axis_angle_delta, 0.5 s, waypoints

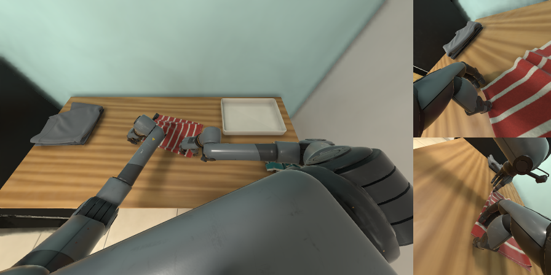R 443 -61 823, 2 4 -100, 63 78 4, 39, tips 17 19 123, 26 74 124, 6 75 124, -15 75 121. L 618 153 825, -1 -1 -100, -62 -78 2, 45, tips 17 -16 123, 26 -77 124, 6 -78 124, -15 -77 121. Base. Head -22 58. Camera 114 -26 1487, 49 -20 -85, -38 -93 0

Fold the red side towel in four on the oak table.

right position: 0.0 0.0 -0.9; thumb: 0.0 -0.1 0.0; index: 0.0 0.0 0.0; middle: 0.0 0.0 0.0; ring: 0.0 0.0 0.0
left position: -0.2 0.1 -1.2; gripper: 4.5; thumb: 0.0 0.0 0.0; index: 0.0 0.0 0.0; middle: 0.0 0.0 0.0; ring: 0.0 0.0 0.0
base: 0.0 0.0 0.0
head: 0.1 0.0
